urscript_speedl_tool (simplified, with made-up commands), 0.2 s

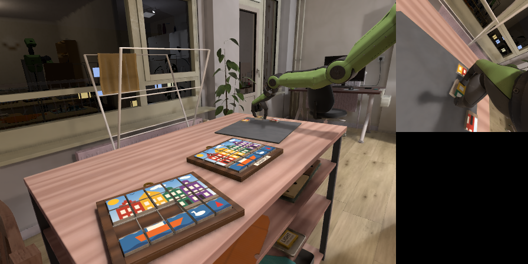R 330 284 1201, 17 98 14, -71 2 71, 25, tips 15 19 124, 15 74 125, 7 44 64, -10 42 57. Base. Camera 335, -1 29 96, 100 5 0

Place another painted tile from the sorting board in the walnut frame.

speedl(in_tool([0.105, -0.094, -0.074, 0.27, 0.00, -0.28]), a=5)
rq_move(229)
set_thumb([0.000, 0.000, 0.000])
set_index([0.000, 0.000, 0.000])
set_middle([0.000, 0.005, -0.004])
set_ring([0.000, 0.005, -0.005])
set_base([0.000, 0.000, 0.00])
